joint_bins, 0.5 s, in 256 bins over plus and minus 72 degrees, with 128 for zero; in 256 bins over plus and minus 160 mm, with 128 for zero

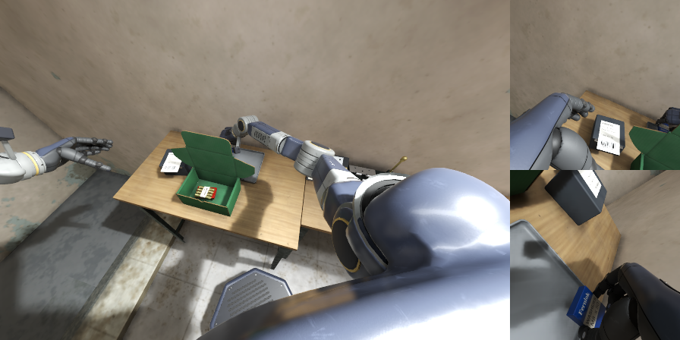R joints 22 63 -71 36 74 -39 -53, 723 -189 61, 27 -21 -94, 63 77 1, 26, tips 15 18 124, 16 73 125, 6 43 65, -10 41 58, -22 41 53. L joints 54 65 -60 72 92 -63 19, 619 229 293, -1 -75 -67, -100 0 0, 96, tips 15 12 123, 21 -106 124, 4 -106 125, -13 -107 122, -28 -104 102. Torso joints 653. Base. Camera 102 -31 686, 54 -26 -80, -43 -90 0

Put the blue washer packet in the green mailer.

153 123 122 165 115 120 143 28 128 128 128 128 128 128 128 129 126 128 128 127 128 129 126 128 128 128 128 128 128 128 255 128 128 128 128 128 128 128 128 128 128 128 128 128 128 128 128 128 128 128
